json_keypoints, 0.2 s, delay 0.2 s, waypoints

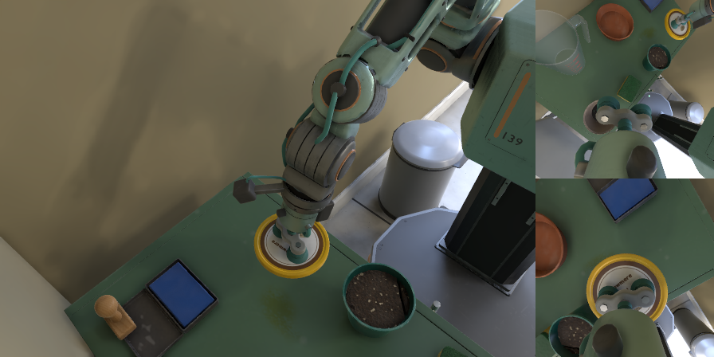R 542 -212 94, 25 -8 -97, -33 -94 -1, 0. L 525 175 233, 12 -47 -87, -87 -47 13, 40. Camera 770 14 639, -42 -48 -77, -71 70 -5
{"right": {"points": [511.6, -202.8, 209.6, 545.0, -202.7, 93.9, 538.3, -221.6, 93.7]}, "left": {"points": [510.9, 231.9, 337.8, 498.8, 161.4, 236.8, 551.2, 189.5, 228.8]}}

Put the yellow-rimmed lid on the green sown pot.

{"right": {"points": [485.8, -82.5, 230.7, 514.6, -75.1, 114.0, 511.5, -94.9, 113.7]}, "left": {"points": [511.2, 232.3, 337.6, 499.1, 161.8, 236.6, 551.5, 189.9, 228.6]}}
